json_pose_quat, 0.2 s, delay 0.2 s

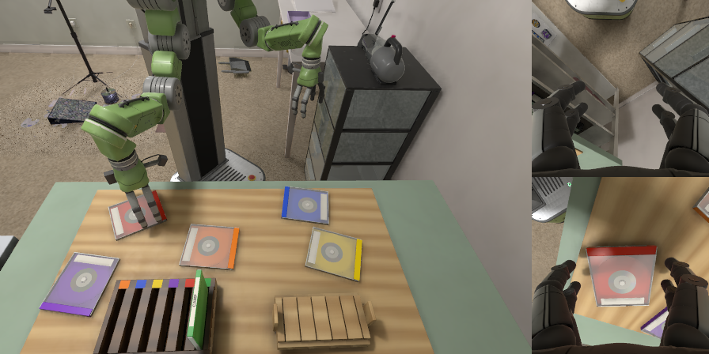R 298 -516 48, 0 0 -100, 92 -39 0, 126, tips 18 -71 146, 18 71 147, -18 72 147, -18 -72 147. L 423 119 85, 10 1 -99, 0 100 1, 100, tips 18 59 147, 18 -58 147, -18 -59 147, -18 59 147. Base. Camera 818 -682 662, -39 54 -75, 79 61 4
{"right": {"position": [0.298, -0.516, 0.048], "rotation": [0.003, 0.834, 0.552, 0.000], "gripper": 0.126, "thumb": [0.018, -0.071, 0.146], "index": [0.018, 0.071, 0.147], "middle": [-0.018, 0.072, 0.147], "ring": [-0.018, -0.072, 0.147]}, "left": {"position": [0.423, 0.119, 0.085], "rotation": [0.052, 0.001, 0.999, 0.003], "gripper": 0.100, "thumb": [0.018, 0.059, 0.147], "index": [0.018, -0.058, 0.147], "middle": [-0.018, -0.059, 0.147], "ring": [-0.018, 0.059, 0.147]}, "base": [0.000, 0.000, 0.000]}

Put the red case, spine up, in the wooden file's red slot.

{"right": {"position": [0.301, -0.519, 0.022], "rotation": [0.001, 0.831, 0.556, 0.000], "thumb": [0.018, -0.072, 0.146]}, "left": {"rotation": [0.052, 0.001, 0.999, 0.004], "gripper": 0.101, "ring": [-0.018, 0.058, 0.147]}}
